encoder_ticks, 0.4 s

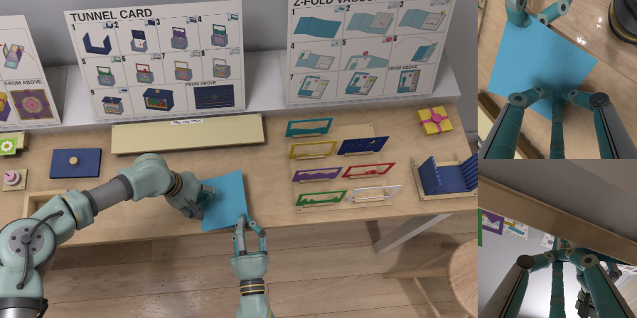R joints 33 15 -71 83 -53 -48 34, 609 34 39, 93 36 2, -36 92 14, 0, tips 0 -5 146, 6 3 146, -7 4 146. L joints 84 28 -112 64 127 -53 34, 638 154 20, 16 -37 -91, -98 6 -20, 18, tips 0 16 146, 15 -8 146, -14 -9 146. Torso joints 374. Base. Camera 341 -24 1081, 38 10 -92, 26 -96 0
2420,2220,1235,2987,1451,1497,2437,0,0,-5,146,6,3,146,-7,4,146,3003,2371,773,2779,3494,1447,2432,18,0,16,146,15,-8,146,-14,-9,146,374,0,0,2048

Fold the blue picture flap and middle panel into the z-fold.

2422,2218,1235,2981,1450,1500,2440,11,0,10,137,-13,-7,132,13,-8,132,2973,2356,783,2740,3494,1451,2406,19,0,19,147,16,-8,147,-15,-8,146,374,0,0,2048
